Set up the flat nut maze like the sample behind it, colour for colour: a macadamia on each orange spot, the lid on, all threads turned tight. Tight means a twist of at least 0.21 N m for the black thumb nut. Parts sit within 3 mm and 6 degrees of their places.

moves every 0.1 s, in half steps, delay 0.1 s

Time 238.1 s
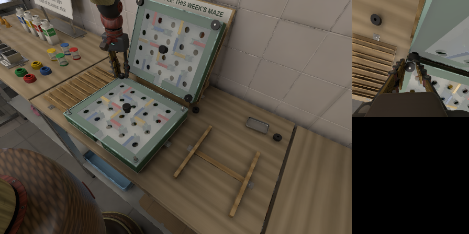C549 R446622425498600499597502475033e434483348

R483494481
R477494459
R482496449
R491496456
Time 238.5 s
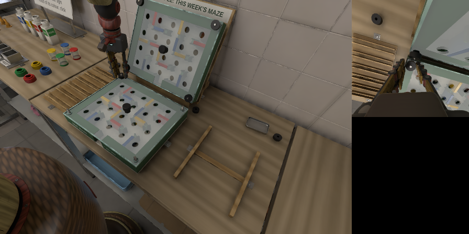C549 R445622422499600501597501475034e433481346

R504498486
R517498517
R519498531
R513500525498498501500
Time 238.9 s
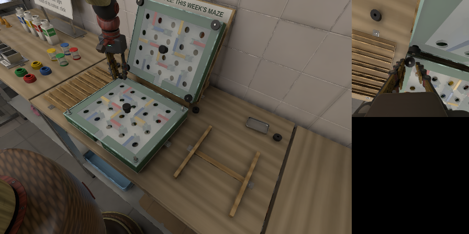C549 R445622421499600500597501475033e433480345

R505496513500486500500
R498496501502470499500
R495496493502462499500
R495496491502464499500
